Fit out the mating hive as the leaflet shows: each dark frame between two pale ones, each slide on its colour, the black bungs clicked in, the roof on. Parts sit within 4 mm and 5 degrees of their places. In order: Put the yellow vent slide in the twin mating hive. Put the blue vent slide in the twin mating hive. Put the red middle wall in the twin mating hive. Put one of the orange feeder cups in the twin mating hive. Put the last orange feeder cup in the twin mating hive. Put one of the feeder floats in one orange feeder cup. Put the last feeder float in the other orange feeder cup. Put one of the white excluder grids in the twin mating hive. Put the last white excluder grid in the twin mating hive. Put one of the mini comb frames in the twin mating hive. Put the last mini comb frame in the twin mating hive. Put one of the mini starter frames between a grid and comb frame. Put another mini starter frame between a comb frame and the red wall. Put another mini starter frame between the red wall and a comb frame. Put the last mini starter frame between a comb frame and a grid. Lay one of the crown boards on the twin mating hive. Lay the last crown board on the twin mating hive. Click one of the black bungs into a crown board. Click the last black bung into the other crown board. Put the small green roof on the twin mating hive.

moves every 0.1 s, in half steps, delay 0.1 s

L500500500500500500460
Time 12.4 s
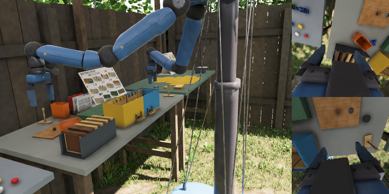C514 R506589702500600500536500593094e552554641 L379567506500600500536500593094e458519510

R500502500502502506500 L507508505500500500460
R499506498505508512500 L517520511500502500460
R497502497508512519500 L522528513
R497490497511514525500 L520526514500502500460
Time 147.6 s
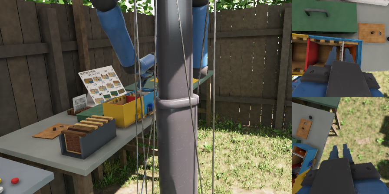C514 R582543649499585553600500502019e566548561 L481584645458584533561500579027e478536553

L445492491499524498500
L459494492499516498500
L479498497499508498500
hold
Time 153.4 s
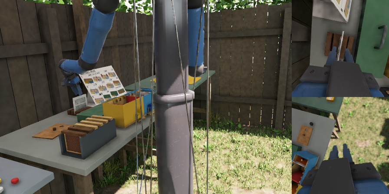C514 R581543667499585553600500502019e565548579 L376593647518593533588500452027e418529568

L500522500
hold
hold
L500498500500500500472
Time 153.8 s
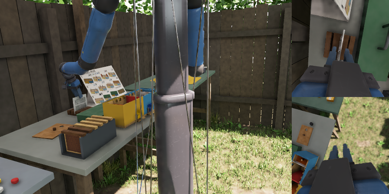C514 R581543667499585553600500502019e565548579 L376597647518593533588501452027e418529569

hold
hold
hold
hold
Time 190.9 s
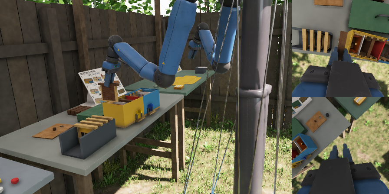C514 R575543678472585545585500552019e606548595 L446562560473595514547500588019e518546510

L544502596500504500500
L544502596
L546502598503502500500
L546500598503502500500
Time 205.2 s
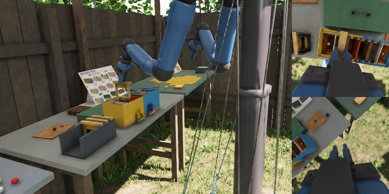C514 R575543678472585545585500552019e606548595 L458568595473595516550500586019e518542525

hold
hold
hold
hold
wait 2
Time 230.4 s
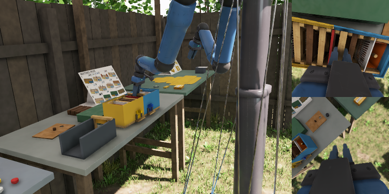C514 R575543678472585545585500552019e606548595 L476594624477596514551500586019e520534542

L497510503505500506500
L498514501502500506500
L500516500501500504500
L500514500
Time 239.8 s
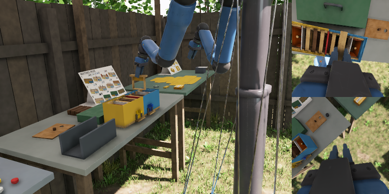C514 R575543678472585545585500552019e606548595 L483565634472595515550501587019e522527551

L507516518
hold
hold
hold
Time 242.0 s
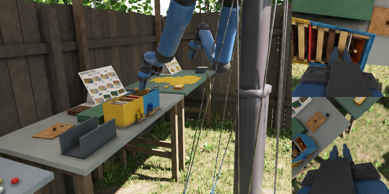C514 R575543678472585545585500552019e606548595 L486591640477596514551500586019e522524555

L500514497
L500512500
L497508503
L493506504
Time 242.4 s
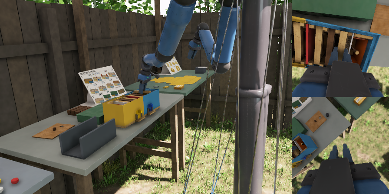C514 R575543678472585545585500552019e606548595 L486594640477596513551501586019e522523556

L494508502503500503500
L497512500505500506500
L498514501504500505500
L500514500502500506500
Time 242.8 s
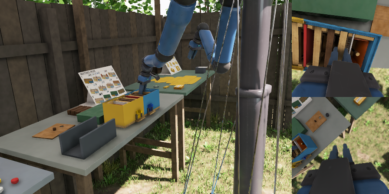C514 R576543678472585545585500552019e606548595 L485596640475596515551500586019e522522556

L500512500
L502510499
hold
hold
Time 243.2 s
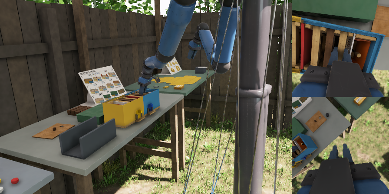C514 R575543678472585545585500552019e606548595 L485598640473595516551500586019e523523556

hold
hold
L502502499499500498510
L502502499499500498507
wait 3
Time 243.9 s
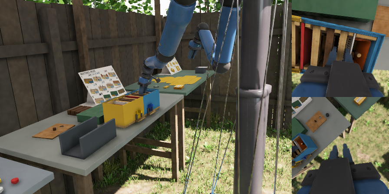C514 R575543678472585545585500552019e606548595 L485599640473595516551500586029e523523556

hold
L499498498
hold
hold
hold
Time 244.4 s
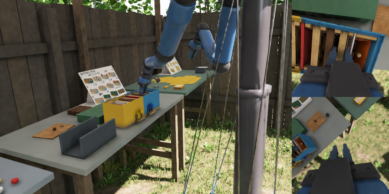C514 R575543678472585545585500552019e606548595 L485599640473595516551500586026e523523556

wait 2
L500482500
L500462500
L502452499500498500500
L500448497500492500524
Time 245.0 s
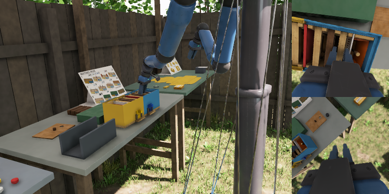C514 R575543678472585545585500552019e606548595 L485595640473595516551500586026e523524555

L495458491499482498500
L491472484499474498500
L487480475499468498500
L484486466500466497500
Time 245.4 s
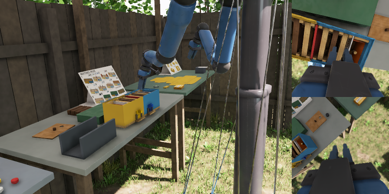C514 R575543678472585545585500552019e606548595 L484586638472595512540500592026e523525554

L481492459500466497500
L478494456500466497500
L478496456500466497500
L478500456497468497500
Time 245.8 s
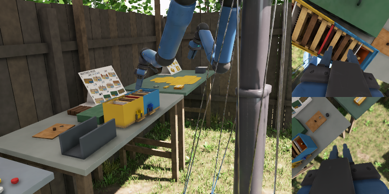C514 R575543678472585545585500552019e606548595 L480583630472596505515499599050e522528551

L482502463499474498500
L485502473499482498500
L491502484499490498500
hold
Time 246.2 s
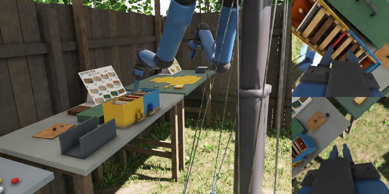C514 R575543678472585545585500552019e606548595 L476584621473596498495500600050e520530548

hold
hold
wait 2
B502500500
B505501500
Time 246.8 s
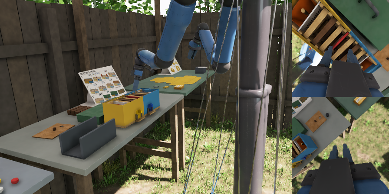C514 R575543678472585545585500552019e606548595 L475584621474596498494500600050e520530548

B509502500
L498500501 B513503500
B517504500
B520505500
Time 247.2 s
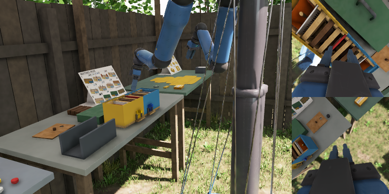C514 R572543680472585545585500552019e603548597 L472583623473596498494500600050e517530549

B522505500
B525506499
B528506499
B530507500
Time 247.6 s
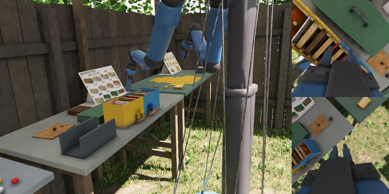C514 R562543685472585545586500552019e594548601 L462584628474596498494500600050e508530554

B531507500
B533508500
B535508499
B536508499
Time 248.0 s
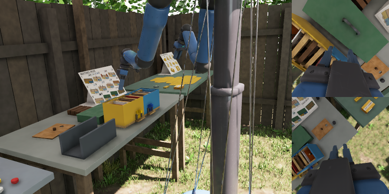C514 R549543692472585545586500552019e581548608 L449584635474596498494500600050e495530561

B536508500
B536508500
B535508500
B535508499
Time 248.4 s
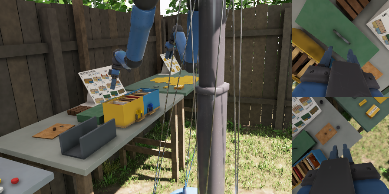C514 R535543700472585545586500552019e567548615 L435584643474596498494500600050e481530569

B534508500
B532508500
B530507500
B528506499
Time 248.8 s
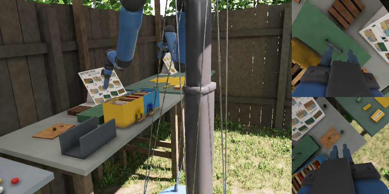C514 R521543707473585545586500552019e553548623 L421584650474596498494500600050e467530576

B526506499
B523506500
B520505500
B517503500
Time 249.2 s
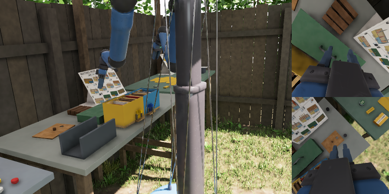C514 R512544712473585545586500552019e543548628 L411584656474596498494500600050e457530581

B514503500
B510502500
B506502500
hold
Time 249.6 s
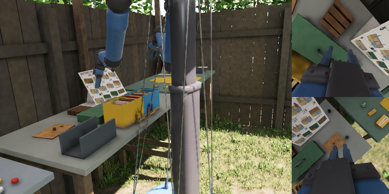C514 R507544715473585545586500551019e537548631 L406584658474596498494500600050e451530584

hold
hold
hold
hold
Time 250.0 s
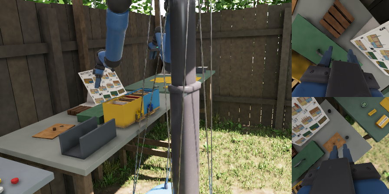C514 R507543714472585546586500552019e537548631 L407584658474596498494500600050e450530585

hold
L496502495500490500500
L494502487500478497500
L489502475500470497500
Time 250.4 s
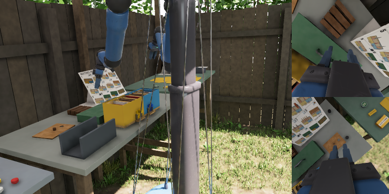C514 R506543715473585546586500552019e537548631 L406584657474596497489500599050e450530585

L486506465500466497500
L481510456500464497500
L477510451500464497500
L473510447502464499500
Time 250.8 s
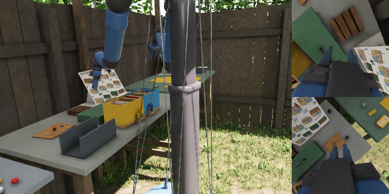C514 R507543715472585546586500552019e537548631 L402586649478597491464501593050e448531583

L472512445502464499500
L471510444503464497500
L471512441502464496500
L470512439500464497500
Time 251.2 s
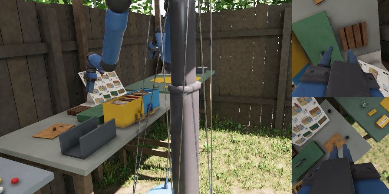C514 R507543715472585546586500552019e537548631 L396588637483598487439500580050e446534576

L470512439502464499500
L468512438502464499500
L470514436502464499500
L468514438502466499500
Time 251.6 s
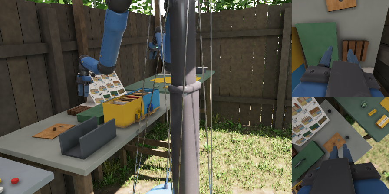C514 R507543715472585546586500552019e537548631 L389591624489598484420500560050e443537570

L468514438502466499500
L468512438503464500500
L468512438503464500500
L468514438502464499500
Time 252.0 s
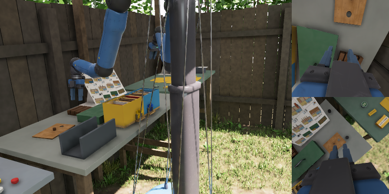C514 R507543715472585546586500552019e537548631 L381594610494598484407500536050e441539563

L468514438503464500500
L468514438503464500500
L470514439503464500500
L468516441503464500500
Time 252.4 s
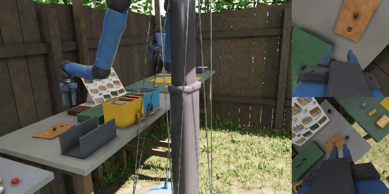C514 R507543715472585546586500552019e537548631 L374597596499599485400500508050e438540557

L469516442503466500500
L469514442503466500500
L469516442503464500500
L472516445501464502500
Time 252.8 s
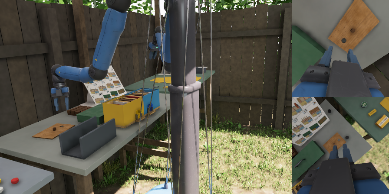C514 R507543715472585546586500552019e537548631 L367601584503599488402500481050e435540552

L473516447501464502500
L474516451501464502500
L475518455501464502500
L478520461503466503500
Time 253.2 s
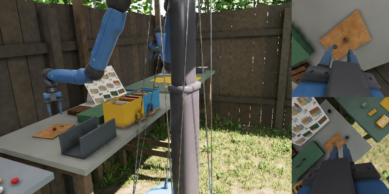C514 R507543715472585546586500552019e537548631 L361605572505599490411500455050e431540548

L481520469503466503500
L489518481501472502500
L494512490501480502500
L499506496501490502500
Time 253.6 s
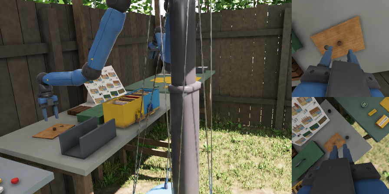C514 R506543715472585546586500552019e537548631 L357609567506600493424500435050e428539545

L502502499
hold
hold
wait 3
L504522502
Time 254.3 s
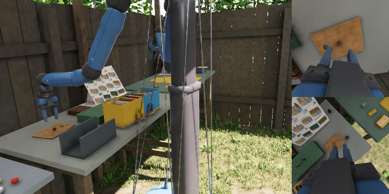C514 R507543715472585546586500552019e537548631 L357610566506600494425500433050e429539545

L510546502
L510554502
L507552502500502500500
L503540500
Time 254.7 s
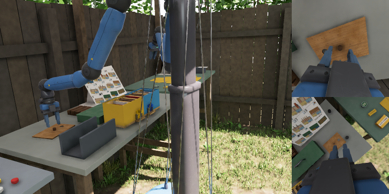C514 R507543715472585546586500552019e537548631 L359619567506600493425500434050e428538545

L500526500
L500512500
hold
hold
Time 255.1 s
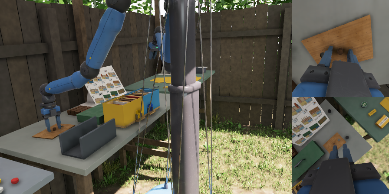C514 R506543715473585546586500552019e537548631 L359624567506600493425500434050e426537546

L502500499500500500460
L502500499500500500460
L500500500500500500460
L500500500500500500460
hold
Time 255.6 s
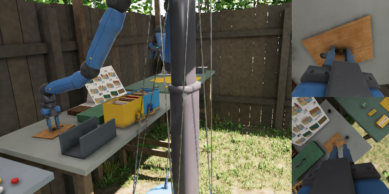C514 R507543715472585546586500552019e537548631 L359624567506600493425500434027e426537546

hold
hold
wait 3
L500476500500502500500
L500448500500508500500
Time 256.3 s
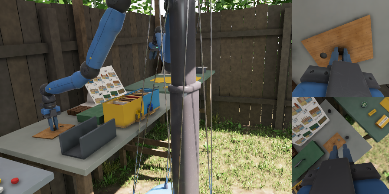C514 R507543715473585546586500552019e537548631 L359624567506600493425500434016e426537546

L504420502500518500500
L511404504500528500500
L518406506500534503500
L525418508500536503500
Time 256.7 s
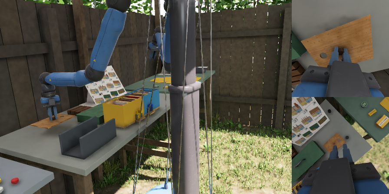C514 R506543715473585546586500552019e537548631 L361606567504600493415499447016e432541544

L529432510500538503500
L530442511500538503500
L532452510501536504500
L536460512501536504500
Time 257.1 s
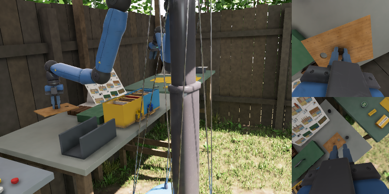C514 R507543715473585546586500552019e537548631 L367592569498600493404496473016e440544543

L537466513501536504500
L537470513501536507500
L540474513501536507500
L541478515500536506500
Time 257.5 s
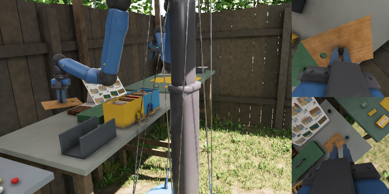C514 R507543715473585546586500552019e537548631 L375584572492600495400492501016e448547541

L541482515501536507500
L541484515501536507500
L541486515501536507500
L543490516500536506500
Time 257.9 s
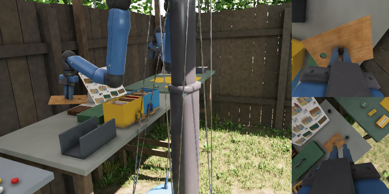C514 R507543715473585546586500552019e537548631 L384580575485599498405486528016e457549538

L544492515500536506500
L544492515500536506500
L545492517500536506500
L545494517500536506500
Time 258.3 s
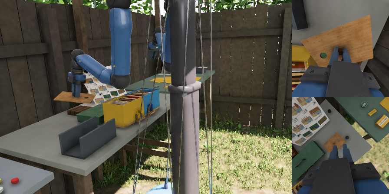C514 R507543715473585546586500552019e537548631 L394579578480598503417482553016e465550534

L547496515500538506500
L547498515498538504500
L548498517498536504500
L548498517497536503500
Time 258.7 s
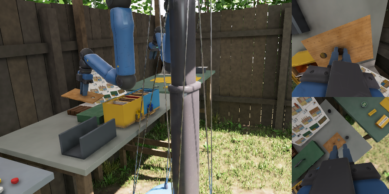C514 R507543715473585546586500552019e537548631 L405578582478597508437480575016e473551529

L547498515498536501500
L548500514497536500500
L550500516496536501500
L548500517496536501500
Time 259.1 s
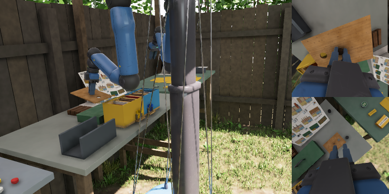C514 R507543715473585546586500552019e537548631 L415578585479597511460481590016e477550524

L547500515497536500500
L548502514496536498500
L548502514495538497500
L548502514495538497500
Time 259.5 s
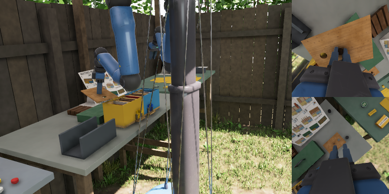C514 R507543715472585546586500552019e537548631 L426578589483598514487484598016e479550520

L546502514496536498500
L546502514494536500500
L546502514493536498500
L546502514495536497500
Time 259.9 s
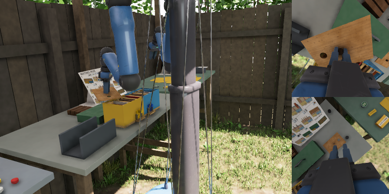C514 R507543715473585546586500552019e537548631 L437579591487598513515489598016e478549517

L544502512495536497500
L543502511493536498500
L543502511493536498500
L542502512495536497500
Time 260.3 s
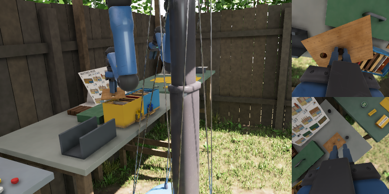C514 R507543715473585546586500552019e537548631 L446579594492599511541493591016e476549517

L539504512496536498500
L537506510496536498500
L536506509496536498500
L532508507496538498500
